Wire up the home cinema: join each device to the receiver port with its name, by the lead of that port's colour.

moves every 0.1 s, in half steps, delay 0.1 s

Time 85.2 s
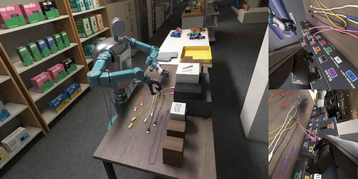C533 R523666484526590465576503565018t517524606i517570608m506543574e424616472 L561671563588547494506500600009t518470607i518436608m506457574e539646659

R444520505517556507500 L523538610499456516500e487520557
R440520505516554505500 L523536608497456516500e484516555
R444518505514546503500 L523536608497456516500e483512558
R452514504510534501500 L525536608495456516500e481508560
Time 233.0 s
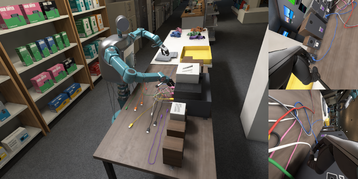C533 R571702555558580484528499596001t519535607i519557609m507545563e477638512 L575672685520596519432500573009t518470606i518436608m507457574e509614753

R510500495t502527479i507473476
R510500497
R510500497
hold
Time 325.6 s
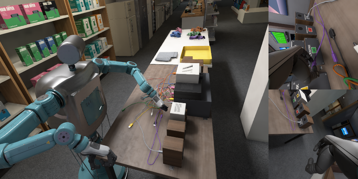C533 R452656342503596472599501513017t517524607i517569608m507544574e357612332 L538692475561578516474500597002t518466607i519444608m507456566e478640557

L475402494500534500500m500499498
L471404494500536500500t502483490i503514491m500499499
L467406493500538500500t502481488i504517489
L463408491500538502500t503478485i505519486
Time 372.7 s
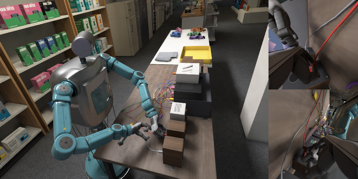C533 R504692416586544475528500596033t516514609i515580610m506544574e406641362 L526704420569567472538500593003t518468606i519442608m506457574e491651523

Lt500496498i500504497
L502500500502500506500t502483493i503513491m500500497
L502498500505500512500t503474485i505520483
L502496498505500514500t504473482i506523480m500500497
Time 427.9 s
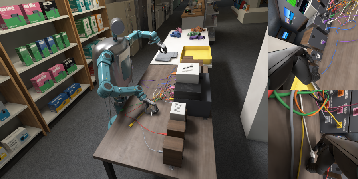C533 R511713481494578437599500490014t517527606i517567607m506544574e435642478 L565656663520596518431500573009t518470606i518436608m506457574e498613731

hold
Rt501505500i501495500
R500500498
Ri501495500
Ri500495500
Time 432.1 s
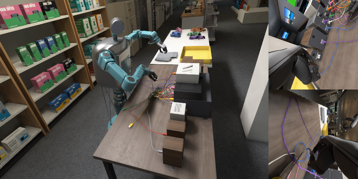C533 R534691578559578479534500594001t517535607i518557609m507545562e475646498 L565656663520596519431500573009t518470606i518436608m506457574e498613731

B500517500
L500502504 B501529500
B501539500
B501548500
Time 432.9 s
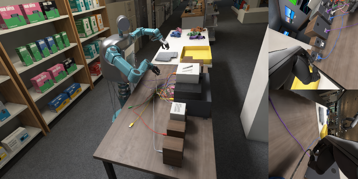C533 R546691610559578479534500594001t517535607i518557609m507545562e485646526 L577656695520596519431500573009t518470606i518436608m506457574e509613759

B501562500
B501558500
B501552500
B501544500
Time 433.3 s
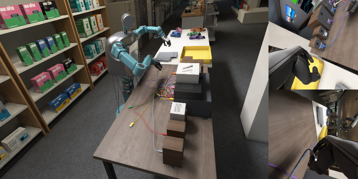C533 R556691635559578478534500594001t517535607i518557609m507545562e495646552 L587656720520596518431501573009t518470606i518436608m506457574e519613785

B501534500
B501523500
B500511500
hold
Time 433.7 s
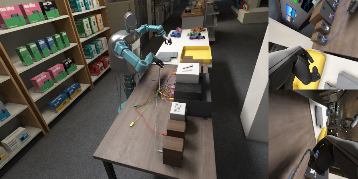C533 R561691648559578478534501594001t517535607i518557609m507545562e501646567 L592656733520596518432501573009t518470606i518436608m506457574e525613800

hold
hold
hold
hold
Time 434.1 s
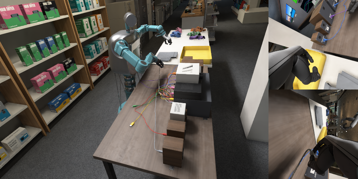C533 R561691648559578479534500594001t517535607i518557609m507545562e501646567 L592656732520596519431500573009t518470606i518436608m506457574e525613800

hold
R504500500
R526502504
R553502510
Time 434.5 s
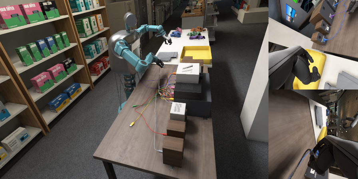C533 R562691648559578479534500594001t517535607i518557609m507545562e501646567 L592656732520596519431500573009t518470606i518436608m506457574e525613800

R580504516
R596504518
R602504518
R600504518
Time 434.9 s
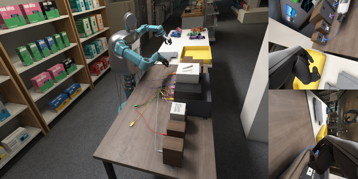C533 R579692651559578478534501594001t517535607i518557609m507545562e509644574 L592656732520596519431500573009t518470606i518436608m506457574e525613801

R584504515
R559502513
R531500510
R510500505
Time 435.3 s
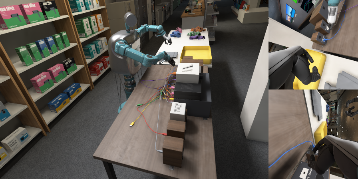C533 R595693653559578478534500594001t517535607i518557609m507545562e517641584 L592656732520596519431500573009t518470606i518436608m506457574e525613801

hold
R498500500500500500500
hold
hold
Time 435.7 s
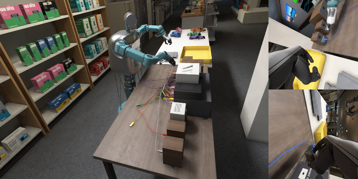C533 R595693654559578479533500594001t517535607i518557609m507545562e518641585 L592656732520596519432500573009t518470606i518436608m506457574e525613801

hold
R507508489502500502500e504490498 L499512482502506498500t499506500i499494500
R514516477502498506500e503484494 L499524462505512494500t499512502i499488500
R519520466502498506500e501484492 L497538442511522487500t498515504i498485502
R519522462502498506500e502486494 L496546430512530481500t498511502
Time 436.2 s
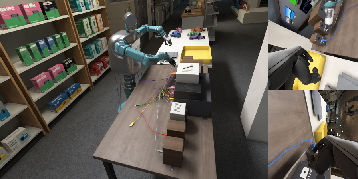C533 R597694651558579480533500595001t517535607i518557609m507545562e518639584 L592659729523595519435501576017t517475606i517430608m506457574e527613799

R519524464502498506500t506526481i507475478e504486498 L495550420514540475500
R518526470503498508500t505523485i505478482m500501499e506490503 L495552416516546471500
R516528481503498508500t504519488i505481486m500501498e509494511 L495552418514548469500
R515524489502500506500t502515491i504484489e509496515 L494550422509548467500
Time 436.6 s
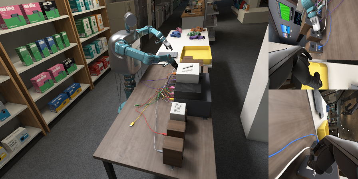C533 R600700644555582482531500595001t519535607i518557609m507545562e519636583 L592669712545587520458500591033t515486609i516420610m506457574e539617793

R514514495t502513492i503486490 L494548426507548465500
R514504497m500500501 L496548426505548463500
R514502495 L498548426501548464500
R510502495 L496550422497548466500
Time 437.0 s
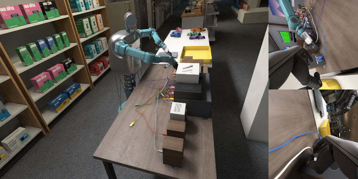C533 R604703643552583483531499595002t520534607i519556608m507546560e520636586 L592679695570572505492500600033t515486608i516420610m506457574e546625786

R510500497 L495548416495546466500
R510498497 L495546410493544466500
L495538412492538473500
L495526420492528481500
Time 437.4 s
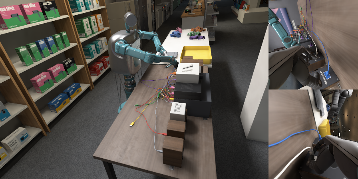C533 R606703642552584483531500595002t520534607i519556608m507546561e521635588 L592688676582552477527500596033t515486608i516420610m506457574e550637777

L499516434495516490500
L500508450
Rt500514492i502487491m500499501 L500502472
hold
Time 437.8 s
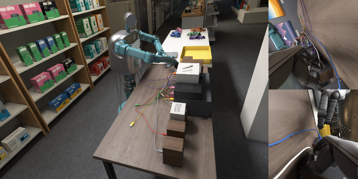C533 R606703642552584483531500595002t520534607i519556608m507546561e521635588 L592692661583544464540501592033t515486608i516420610m506457574e553646767

hold
hold
hold
R502502500498500496500
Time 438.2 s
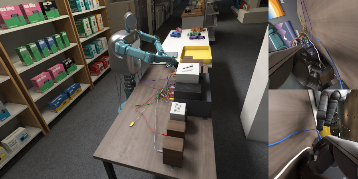C533 R606703642552583483531500595002t520534606i520556608m507545562e521635588 L591692660583544464540501592033t515486608i516420610m506457574e554646766

R502502500497500492500
R502502498497500488500t501515492i502485490
R502502498497500488500t501518490i503483488
R504502498t501521488i503481486
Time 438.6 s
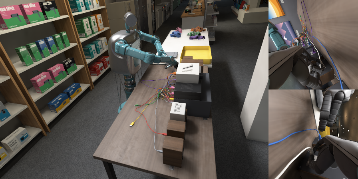C533 R606703642557580482531499595002t520534606i520556608m507545562e520637587 L591692660583544464540501592033t515486608i516420610m506457574e554646766

R506500498498500498500t502523485i505479484
Rt502526482i506477481
Rt502528480i506475479
hold
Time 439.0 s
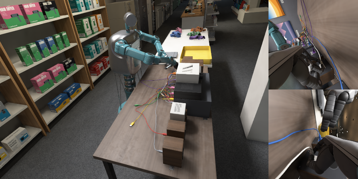C533 R606703642559579481531500595002t520534607i519556608m507545562e520638587 L591692660583544464540501592033t515486608i516420610m506457574e554646766

hold
R502502498
R500500498
R498500500
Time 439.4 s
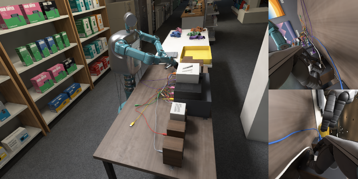C533 R606703642559578481531500595001t520534607i519556608m507545562e520638587 L591692660583544464539501592033t515486608i516420610m506457574e554646766

hold
R500498500t502525482i506477481
Rt501521486i505480485m500501498
R504498500t500518489i504483488
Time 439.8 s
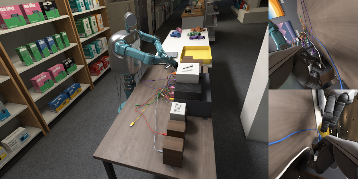C533 R606703642559578481531500595001t520534607i519556608m507545562e519638586 L592692660583544464540501592033t515486608i516420610m506457574e554646766

Rt500514492i503486491
R506500498t500515491i504485490m500500501
R508500497t500518489i504483488
Rt501521487i505481486
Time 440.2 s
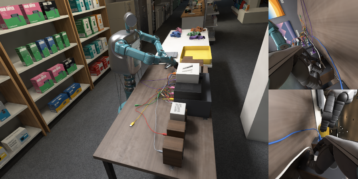C533 R606703642559579481531500595002t520534607i518556608m507546561e520638587 L591692660583544464539501592033t515486608i516420610m506457574e554646766

Rt501523484i505478483m500499501
Rt502525482i506476481
Rt502528479i507475478
hold
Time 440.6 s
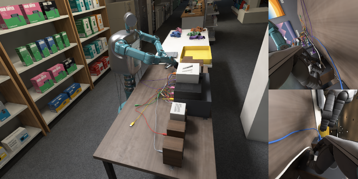C533 R607703642559579481531500595002t520534607i519556608m507545562e520638587 L591692660583544464539501592033t515486608i516420610m506457574e554646766

hold
L498506478502500498500t501495498i501505498e510504479
L497512458e517510459
L502516446
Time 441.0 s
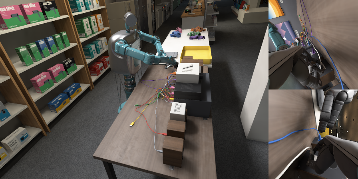C533 R607703642559578481531500595001t520534607i518556608m507545562e520638587 L591693657583543464540500592029t516484608i516423609m506457574e554646765

L510520447t501496499i501504499
L520524454t501496500i501505500
L529526465i500505500
L532524477t500498500i500505500
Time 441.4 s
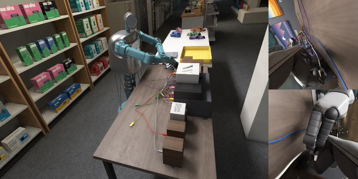C533 R607703642559579481531500595001t520534607i518556608m507545562e520638587 L594698647583543465539500592021t517479606i517428608m506457574e557650754

L531522487t500498500i500505500
L525516492i501505500
L518512495t500497500i500505500
Lt501496500i501505500
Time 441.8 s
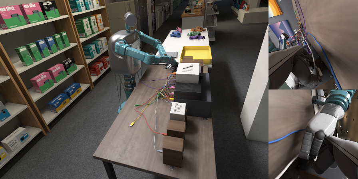C533 R607703642559579481531500595001t520534607i518556608m507545562e520638587 L600702644583543464540500592016t517476607i518434608m506457574e557653749

Lt501496500i501505500
Lt501496500i501505500
Lt500496500i500505500
L504500498t500496500i500505500
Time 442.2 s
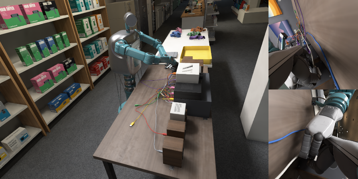C533 R607703642559579481531500595001t520534607i518556608m507545562e520638587 L601702644583543465539500592008t518472607i519440608m506457574e557653748

L508500497t500496500i500505500
L510500495t500496500i501505500
R506502498 L508500495t500496500i501505500
R506502496 L508500497t500496499i501505499
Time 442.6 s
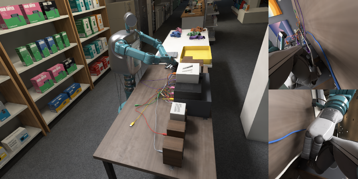C533 R607703642559579481531500595001t520534607i518556608m507545562e520638587 L602702643583543464540500592001t518467607i519446608m506457574e557653747

R508500495 L510502499t500498500i500500499
L512502499t501490494i502510493m500500499
R510500495 L512500497t503480487i504519485m500500497
R510502495t501527479 L514500497t504473480i506526478
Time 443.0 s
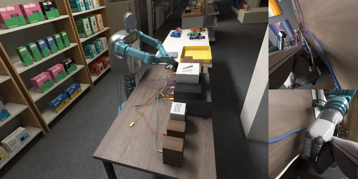C533 R607703642559579481531500595001t520534607i518556608m507545562e520637587 L603702643583543464540500592000t517465606i519446608m506457574e558653747

R510502495 L514500497m500500497
R510502495 L514500497t504472479i506526477m500500497
L512500499i506527476m500500497
Lt504472478m500500497
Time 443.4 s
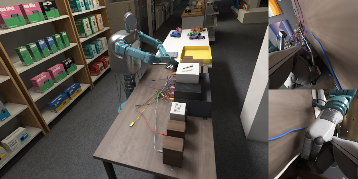C533 R608703641559579481531500595001t520534607i518556608m507545562e521637588 L603702642583543464540500592000t518465607i519446608m506456570e558653746

hold
Lt504472478m500500497
hold
Lm500500497
R504500498 L508500499
R502500498 L504500502
R500500500 L500500502i507528475m500499498
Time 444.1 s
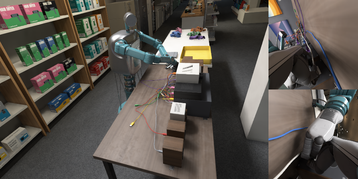C533 R608703641559578481530500595001t520534607i518556608m507545562e521637588 L603702642583543464540500592000t518464607i519446609m506456564e558653746

R498500500 L498500504
R496500500 Lt504472478i506527476m500499499
Rt500524482i506476480 Lt504475482i506525479m500499499
Rt499522484i505477482 Lt503479486i505522483m500499499
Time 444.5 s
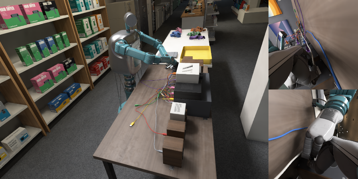C533 R608703641559578481531500595001t519535607i518557609m507545562e520637587 L603702643583543464540500592000t517464607i519446609m506455563e558653746

Rt500525481i506476479 Lt504476483i506524480
Rt500521486i505479485 Lt504475482i506525479
Rt500508496i502492496 L498500504t502481487i504518485m500501503
Rt500499500i500501500 Lt501494495i501503494m500502507
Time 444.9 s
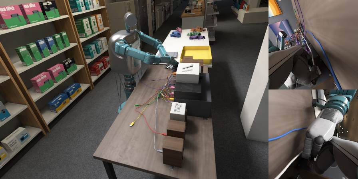C533 R608703641559578481531500595001t519535607i518557609m507545562e520637587 L603702643583543464540500592000t518464608i519446610m506454562e558653746

Rt501498500 L498500502t500504500i499492498m500502511
Rt501497500i499502499 Lt500507501i499490499
Rt500497500i499502499 Lt500509502i499489500
R498498502t500495499i499506499m500500502 L498498500t500504499i499495500m500500502
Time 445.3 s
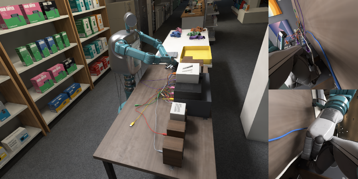C533 R607703641559578481531500595004t519533607i518558609m507545562e520637587 L603702643583543465539500592003t518466607i518440607m506457572e558653747

R490488505t499494500i499509499m500499506 L492488503t500501499i500499500
R482476505t498497500i499506500m500498507e494490480 L483476507t500499499m500500501
R473464510m500499507e492486475 L473466510i500501500
R471460510m500500506 L471460516
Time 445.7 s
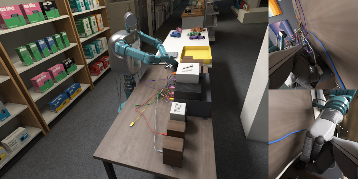C533 R605700642559579481531500595013t518527607i517566608m507544568e519637585 L601699644583543465540500592009t518470606i518435608m506457574e558651748

R481472508 L489468543
L510480573
Ri500499499m500500501 L522482593500496502500
L518478597502492506500
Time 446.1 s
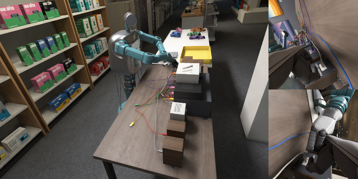C533 R601695643559578481531500595013t517527607i517567608m507543573e518635581 L598693653583543465539499592008t518470606i518436607m506457574e558646758

L514470597505480514500e488440569
L512462595506470520500e489430561
L504460592506462528500
L499456586507456532500
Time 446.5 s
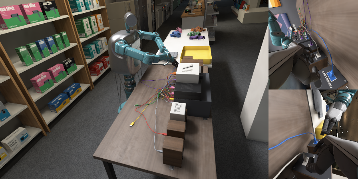C533 R601695643559579481531500595013t517527607i517566607m507543574e518635581 L601687674583551477527500596008t518470606i518436607m506457574e554635773

R498500500 L492458579505456532500
L492458573501456532500
R500500500 L492458571499456532500
L492456571497456532500
